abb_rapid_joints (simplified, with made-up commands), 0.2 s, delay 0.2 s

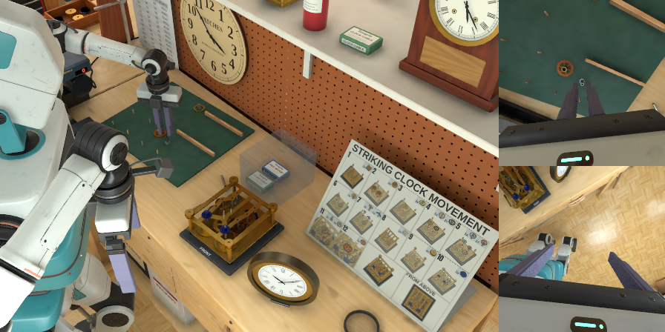R joints 159 54 -114 109 -43 110 -126, 301 -265 411, 0 0 -100, 0 -100 0, 128. L joints 80 98 -91 116 -94 79 -89, 312 478 63, 0 0 -100, 95 -30 0, 19. Torso joints 351. Base. Camera 465 -866 1199, 6 71 -70, 100 -10 -1
T_ROB_R: MoveAbsJ [158.5,54.5,-113.9,108.8,-43.0,109.8,-125.5], v10, fine, tool0;
T_ROB_R: g_MoveTo 128.0;
T_ROB_L: MoveAbsJ [79.7,98.1,-91.1,116.0,-93.6,79.3,-89.1], v10, fine, tool0;
T_ROB_L: g_MoveTo 18.6;
Set_torso [351.2];
Set_base [0.0,0.0,0.0];

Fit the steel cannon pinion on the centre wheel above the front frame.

T_ROB_L: MoveAbsJ [79.2,98.0,-91.5,116.0,-94.2,78.4,-88.9], v10, fine, tool0;
Set_base [-0.1,0.0,0.0];
